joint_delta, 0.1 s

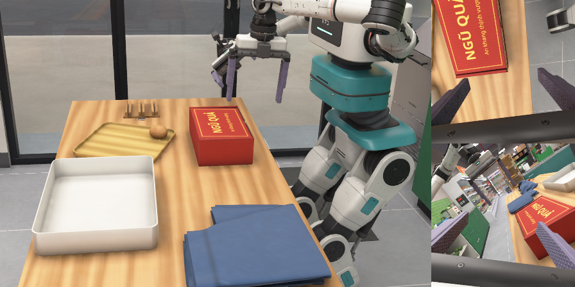R joints 14 64 -31 114 -26 46 -52, 399 -105 178, 16 99 0, 73 -11 -67, 128. L joints 125 45 -114 105 112 -83 -44, 452 210 198, 7 -2 -100, -99 14 -7, 128. Torso joints 314. Base. Camera 957 1524 691, -26 -87 -41, -96 28 3

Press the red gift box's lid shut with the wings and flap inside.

R500499500498500501499500 L521529501497508468473500 B500500500
